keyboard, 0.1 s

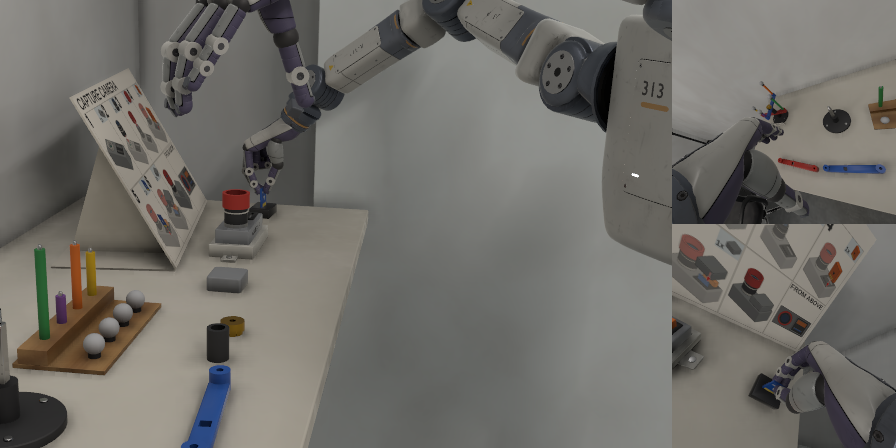R -127 392 1641, 0 100 0, -97 0 24, 0, tips 16 39 123, 25 52 125, 9 53 125, -10 40 63, -21 39 56. L -77 101 757, 0 100 0, 90 0 44, 96, tips 15 12 123, 21 -106 124, 4 -106 125, -13 -107 122, -28 -104 102. Camera 447, 1 27 96, 100 -4 0

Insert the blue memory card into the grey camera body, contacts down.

R> r12 s7 little 0 0 -1
